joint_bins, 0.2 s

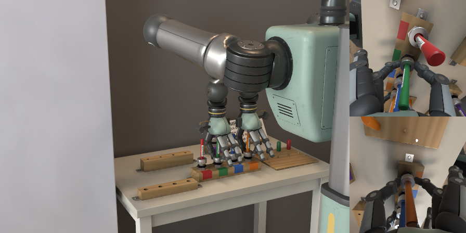R joints 101 12 -118 100 -64 7 -17, 479 -38 66, -3 -2 -100, -97 -23 3, 24, tips 0 -22 144, 23 90 139, 0 20 146, -23 88 140. L joints 104 19 -123 105 -60 7 7, 479 89 66, -3 0 -100, 97 23 -3, 24, tips 0 21 144, 23 -89 140, 0 -21 146, -23 -88 140. Torso joints 699. Base. Camera -890 857 647, 88 -39 -27, -41 -91 -2

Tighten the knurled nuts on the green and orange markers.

125 132 134 129 124 126 187 18 128 128 128 128 124 130 128 128 128 128 124 130 134 124 121 129 133 131 72 16 128 128 128 128 130 129 128 128 128 128 131 130 126 128 128 128
